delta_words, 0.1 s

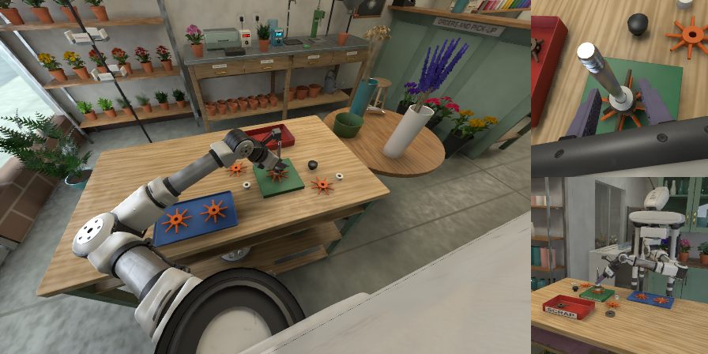R 49 463 489, 54 71 44, 63 0 -77, 48. Base. Camera 559, 0 75 66, 100 0 0

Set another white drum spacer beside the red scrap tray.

R down 8 near 1 tipaway 0
